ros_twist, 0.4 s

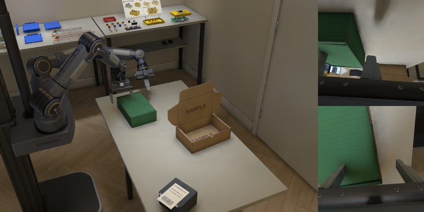R 476 48 83, 2 0 -100, -100 4 -2, 108. L 655 75 96, -3 -71 -71, 100 -3 0, 0. Base. Camera 100 -1532 1085, 30 78 -55, 93 -37 -2

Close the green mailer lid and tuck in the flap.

right_twist: {linear: {x: -0.001, y: -0.001, z: 0.077}, angular: {x: 0.00, y: 0.00, z: 0.00}}
right_gripper: {position: 0.108}
left_twist: {linear: {x: 0.000, y: 0.000, z: 0.000}, angular: {x: 0.00, y: 0.00, z: 0.00}}
left_gripper: {position: 0.000}
cmd_vel: {linear: {x: 0.000, y: 0.000}, angular: {z: 0.000}}
